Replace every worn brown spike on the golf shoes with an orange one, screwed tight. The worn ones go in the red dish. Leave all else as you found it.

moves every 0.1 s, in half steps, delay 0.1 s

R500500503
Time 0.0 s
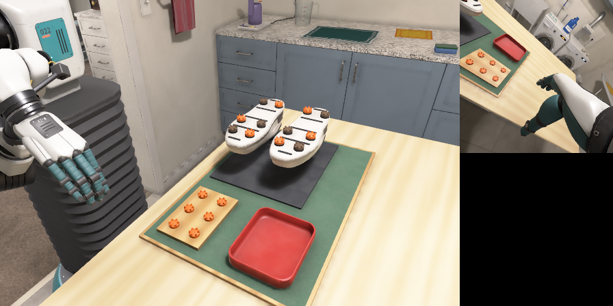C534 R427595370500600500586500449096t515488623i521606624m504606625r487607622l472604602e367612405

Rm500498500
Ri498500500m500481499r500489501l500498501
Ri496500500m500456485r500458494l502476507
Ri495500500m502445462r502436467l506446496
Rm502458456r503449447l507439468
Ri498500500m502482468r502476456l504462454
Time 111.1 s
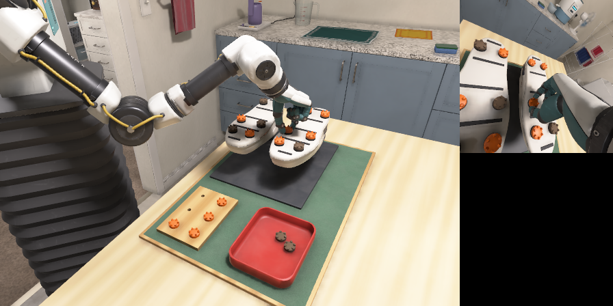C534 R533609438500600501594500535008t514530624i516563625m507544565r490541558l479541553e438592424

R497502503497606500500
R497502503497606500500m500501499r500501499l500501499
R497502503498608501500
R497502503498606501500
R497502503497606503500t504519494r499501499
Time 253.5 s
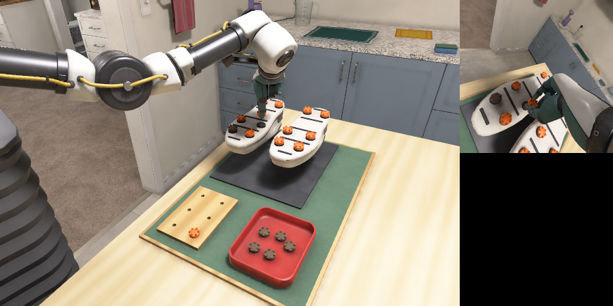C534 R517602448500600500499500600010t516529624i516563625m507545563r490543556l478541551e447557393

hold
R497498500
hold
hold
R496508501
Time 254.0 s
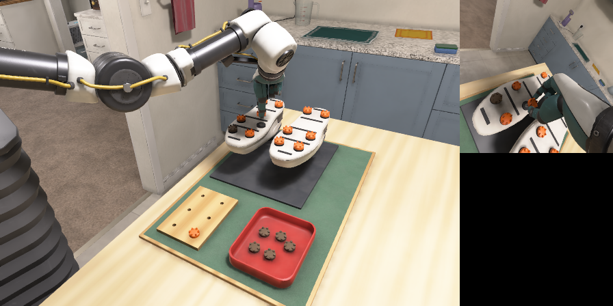C534 R517601448500600500499500600010t516529624i516563625m507545563r490543556l478541551e447557393

R496514501
R497524503
R497528503
R497524503
R497514500
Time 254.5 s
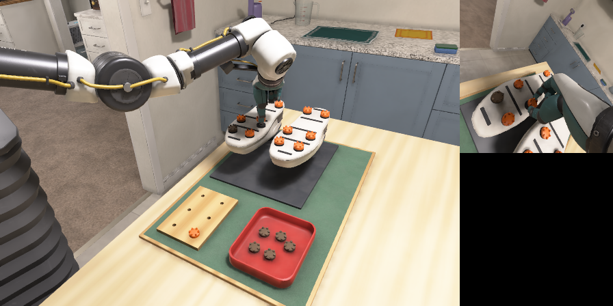C534 R517607448500600500499500600010t516529624i516563625m507545563r490543556l478541551e447557394

hold
hold
hold
R498500501500524500500
R498500501500546500500
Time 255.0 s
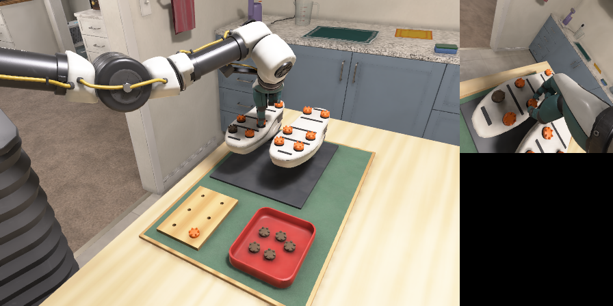C534 R517607448500600500504500600010t517529624i516562625m507545563r490543556l478541551e446560393

R497502500500568500500
R498502501500586500500
R497502500500600500500
R497500500499606498500
R498500501499608498500
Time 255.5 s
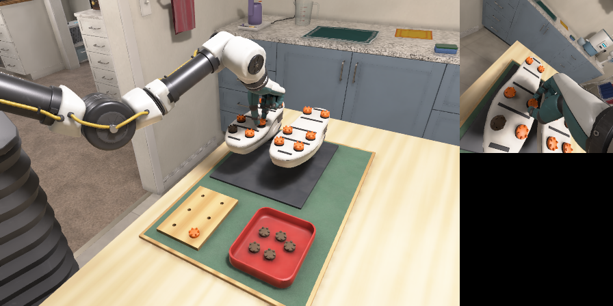C534 R517607448499600500571500571010t516529624i516563625m507545563r490543556l478541551e434578393

R498500501499608498500
R497498500499608498500
R497498500499606498500
R497498500499604498500
R497496500497590500500
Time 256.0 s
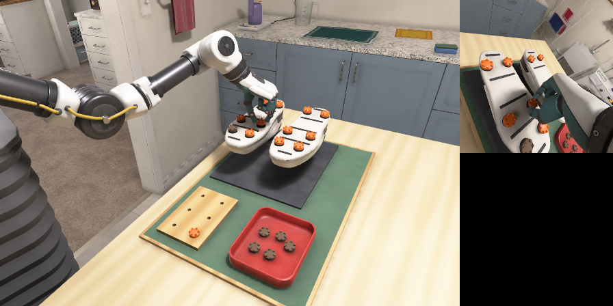C534 R517607448500600501599500486010t516529624i516563625m507545563r490543556l478541551e427574405

R497494500498570501500
R497494500500536500500
hold
hold
R497500500
hold
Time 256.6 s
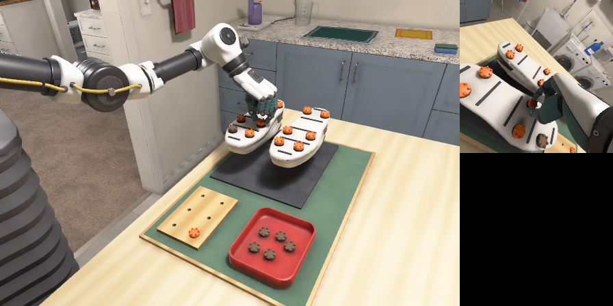C534 R517607448500600500590500456010t516529624i516563625m507545563r490543556l478541551e430565411

hold
hold
R497500500
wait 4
R497498500t501505499i500495499
R496496498500496500500t500501500i500499500
R494496500500470500500t500498500i500502500
R494500500500440500500t500497500i500502500
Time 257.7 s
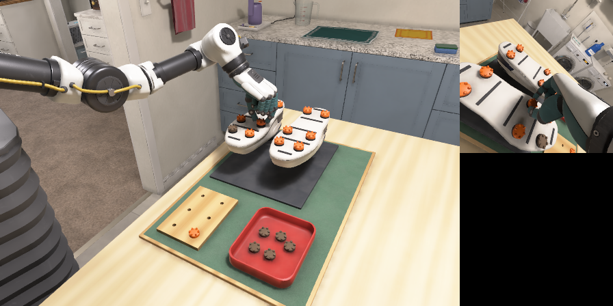C534 R517607448500600500593500463012t516528624i516565625m507545563r490543556l478541551e429567409

R494504500500416500500t500498500
R497504500500402500500
R497504500500396500500
R497504500500392500500
R497504500500392500500i500501500m500500502r500499501l500499501
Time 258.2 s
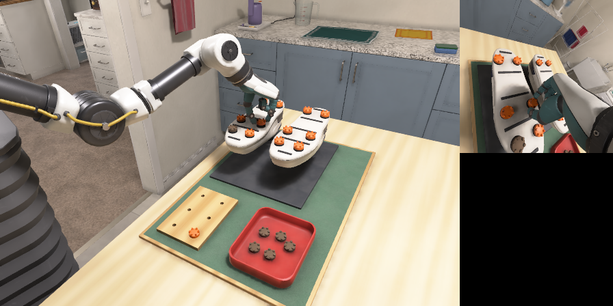C534 R517608448500600499590501543014t516526624i516566625m507545563r490543556l478541551e429579397

R497504500502392499500
R497502500501392502500t500499500m500499503r500499502l500499502
R497502500501396502500i500501500m500499505l501498503
R498498501501410502500m500499507r500499506l501499505
R497500500501430502500i499501500m500500506r500500504
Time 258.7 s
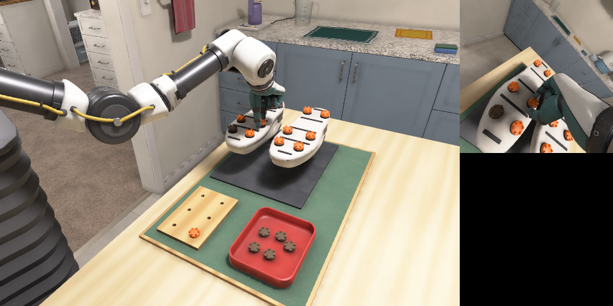C534 R517608448500600500522500597015t516525624i516568625m507543569r490541559l479539555e442568391

R497500500500450500500t499499500m500500505r500499503l501500503
R496500498500470500500m500500502r500500502l500500502
Rm500500502r500500502l500500502
Rr500500502
Rr500500502
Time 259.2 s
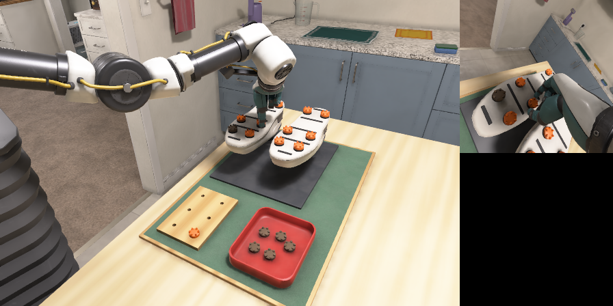C534 R517608448500600500499500600016t515525624i515568625m507543574r490541564l478539559e447557393

Rt500503500i500497500r500499502
Rt500504500i500495500
R498500501500502500500t500504500l500500501
Rt500504500i500495500
Rt500501500i500499500
Rt501504499i501495499l501500499
R497502500500504500500t501509498i502490497m500500497r500500497l501500497
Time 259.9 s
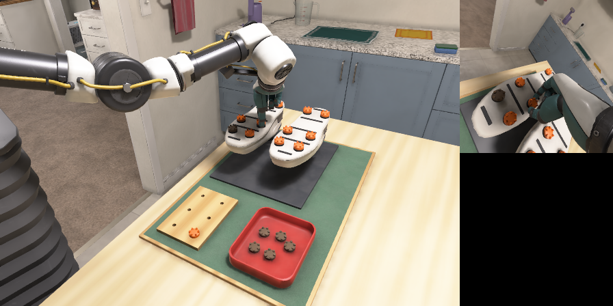C534 R517608448500600500500500600011t515528624i515564626m507543574r490540566l478539560e447557393

R497502500500520500500t501514496i502486495
R497500500500542500500m500500497r500500497l501500497
R497500500500562500500t501514496i502486496m500500497r500500497l501500497
R497500500499582498500m500500497r500500497
R497502500499598498500m500500497r500500497l500500498
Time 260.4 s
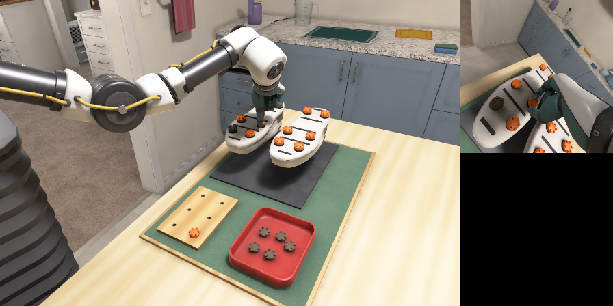C534 R517608448499600500532500595009t515530624i515563625m507544570r490540562l479539555e440573390

R496502501502606499500m500500497r500500497l500500498
R496502501500606500500
R496502501500608500500m500500497r500501498l500501498
R496502501498608501500
R496502501497608500500t503513496m500500497r499501499
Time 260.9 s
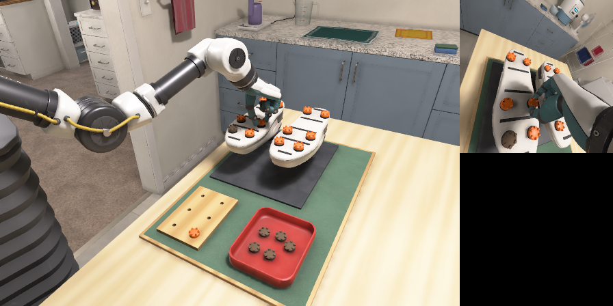C534 R517608448500600501594500533009t514530624i516563626m507544566r491540558l479540552e428579399

R497502503497604500500
R496500501499592498500m500501498r499501499l500501499
R496500501500572500500
R496500501498540501500
Rr500501499l500501499
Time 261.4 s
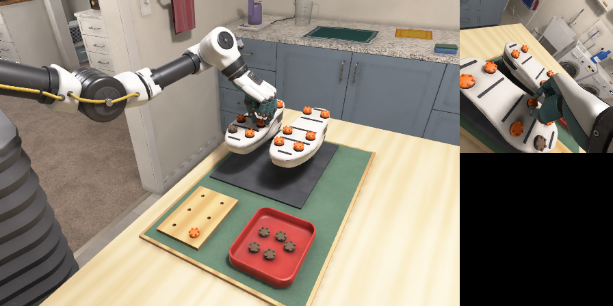C534 R517608448501600501591500458009t515530624i516563626m507545563r490541557l478541551e429566410

hold
hold
Rt501508498i501491497
R497500503500494500500t500501500i500498500
R498500501500470500500t500498500i500502500
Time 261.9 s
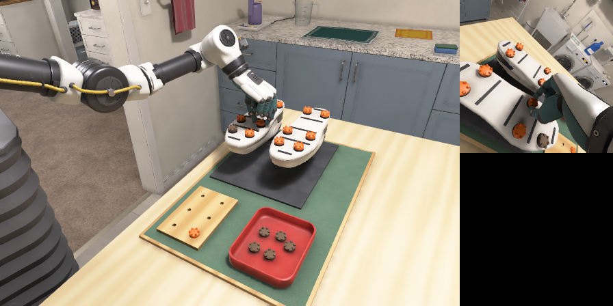C534 R517608448500600500590500457010t515530624i515564626m507545563r490542556l478542551e429566410

R497500500500442500500t500496500i500503500
R497502497500414500500t500496500i500503500
R497502500500400500500i500502500
R499500498500396500500t500499500i500502500m500500502r500499502l500499501
R497500500500394500500m500499506r500499504l500500503
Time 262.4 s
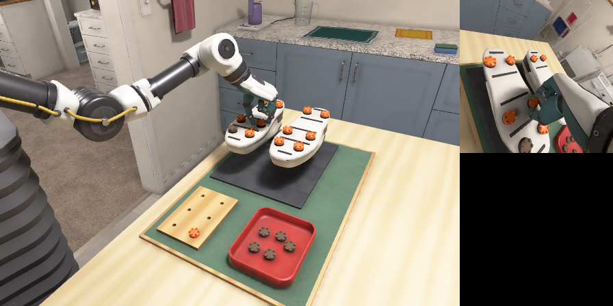C534 R517609448500600500597500526016t515525624i515568626m507545563r490542556l478542551e428579399

R499500498500392500500l500499504
R497502500500394500500m499500506r500499506l501498506
R498500501501392502500m499500503
R497500500501396502500t500499501r500499504l500500503
R499498498501412502500m500500502r500500502l500500502
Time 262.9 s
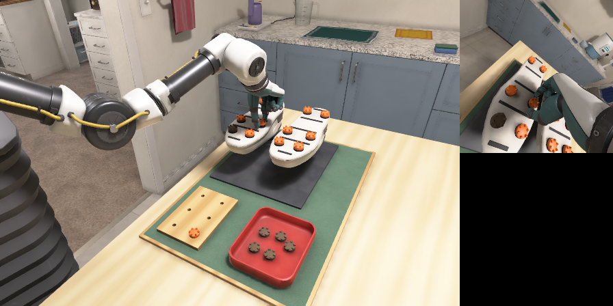C534 R517609448500600499537501593016t515525624i515569626m506544570r490540564l478540558e440572391

R499500498501430502500m500500502r500500502
R497500500501448502500m500500502
R497498500500470500500m500500502
Rm500500502r500500501l501500501
R496500501500498500500m500500502
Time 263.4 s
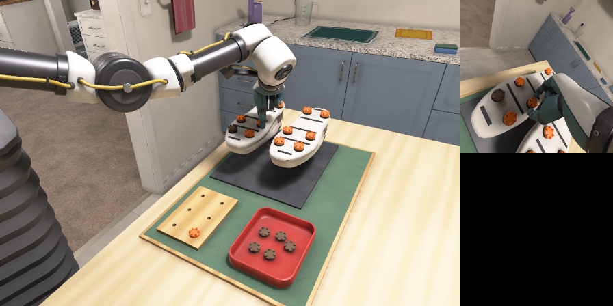C534 R517608448500600500499500600017t514524625i515569626m506543573r490540566l478539559e447557394

hold
R497500500t501504500i500496500
Rt501507500i500493500
hold
R497500500500502500500t500501500i500493500
Rt500504499i500495499
